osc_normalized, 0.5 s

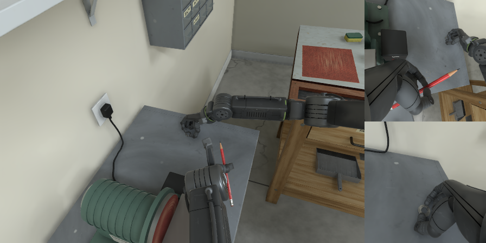R 590 -445 -2, 26 34 -91, 80 -60 0, 10, tips 15 22 91, 15 54 92, 6 37 56, -8 33 51, -18 33 46. L 432 -213 160, -59 -67 -45, -69 13 72, 0, tips 15 -29 90, 16 -45 92, 5 -38 54, -9 -35 49, -18 -35 44. Camera 432 153 719, 19 -66 -72, -98 -20 -8

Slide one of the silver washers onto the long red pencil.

[-0.059, -0.010, 0.180, 0.049, 0.017, 0.021, 0.81, -0.002, -0.007, -0.006, 0.000, 0.008, 0.002, 0.000, 0.007, -0.009, 0.001, 0.005, -0.010, -0.001, 0.007, -0.010, 0.002, -0.002, -0.001, 0.000, 0.000, 0.000, 0.99, 0.000, 0.000, 0.000, 0.000, 0.000, 0.000, 0.000, 0.000, 0.000, 0.000, 0.000, 0.000, 0.000, 0.000, 0.000]
